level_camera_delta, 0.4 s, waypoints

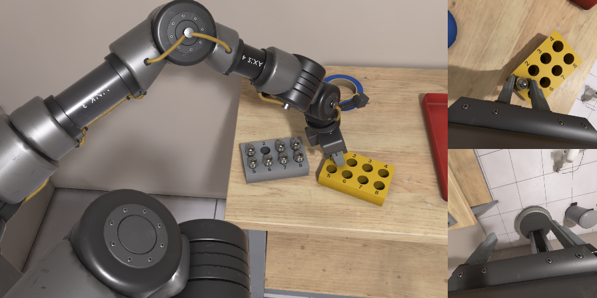R -36 553 134, 0 100 0, -12 0 -99, 110. L 209 830 608, 34 94 4, 11 0 -99, 32. Camera 882, -5 79 61, 100 6 0

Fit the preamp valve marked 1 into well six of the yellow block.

R500500500 L500487501500500500501
